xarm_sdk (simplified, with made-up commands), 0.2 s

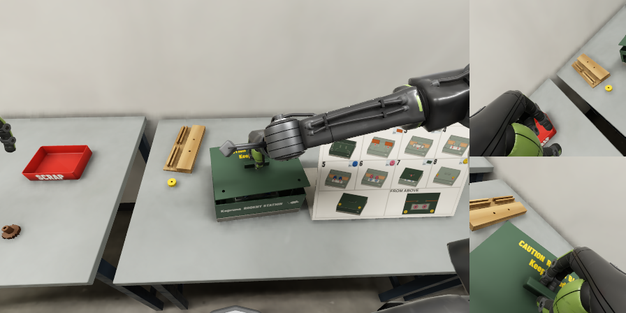R 472 -151 149, 3 -2 -100, 100 -4 3, 9, tips 15 35 124, 23 59 125, 6 59 125, -10 43 56, -22 42 51. L 433 331 334, 0 1 -100, -94 34 0, 11, tips 15 -29 124, 15 -65 126, 6 -44 74, -10 -40 66, -21 -39 59. Base. Camera 99 -14 627, 64 -13 -76, -20 -98 0
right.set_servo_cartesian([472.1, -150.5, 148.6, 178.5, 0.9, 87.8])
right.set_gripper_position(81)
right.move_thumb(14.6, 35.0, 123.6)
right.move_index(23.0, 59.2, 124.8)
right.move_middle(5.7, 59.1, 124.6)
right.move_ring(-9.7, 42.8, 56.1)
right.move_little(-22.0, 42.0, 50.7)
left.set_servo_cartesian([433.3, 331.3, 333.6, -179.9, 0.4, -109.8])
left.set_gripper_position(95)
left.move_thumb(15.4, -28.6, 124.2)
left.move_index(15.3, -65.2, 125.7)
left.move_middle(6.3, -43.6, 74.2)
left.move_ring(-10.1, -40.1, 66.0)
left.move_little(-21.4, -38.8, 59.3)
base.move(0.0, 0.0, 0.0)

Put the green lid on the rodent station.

right.set_servo_cartesian([470.2, -148.6, 146.1, 178.7, 1.2, 87.6])
right.set_gripper_position(0)
right.move_thumb(15.1, 49.0, 118.7)
right.move_index(21.9, 51.9, 122.3)
right.move_middle(5.4, 51.9, 121.4)
right.move_ring(-9.9, 42.2, 56.0)
right.move_little(-21.6, 42.0, 50.6)
left.set_servo_cartesian([433.4, 331.3, 333.6, -179.9, 0.4, -109.8])
left.set_gripper_position(92)
left.move_thumb(15.4, -28.4, 124.2)
left.move_index(15.1, -65.3, 125.7)
left.move_middle(6.3, -43.5, 74.1)
left.move_ring(-10.2, -40.0, 65.8)
left.move_little(-20.7, -38.9, 58.5)
base.move(0.1, 0.0, 0.0)
